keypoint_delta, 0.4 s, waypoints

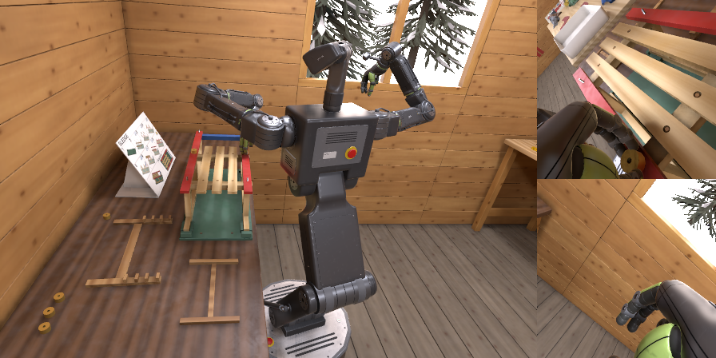R 495 353 1557, 0 100 0, -19 0 98, 34, tips 15 22 125, 24 71 126, 6 72 126, -10 40 66, -22 39 60. L -61 612 1369, 2 100 1, 15 -1 99, 19, tips 15 -30 124, 24 -64 125, 6 -65 126, -10 -43 56, -22 -42 51. Base. Camera 831, 4 48 87, 100 -7 0

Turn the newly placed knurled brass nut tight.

R500500500502500495500500504t500500500i500500500m500500500r500500500l500500499 L503499501514501503477501493t500506500i499494500m500495500r500501500l500500500 B500500500
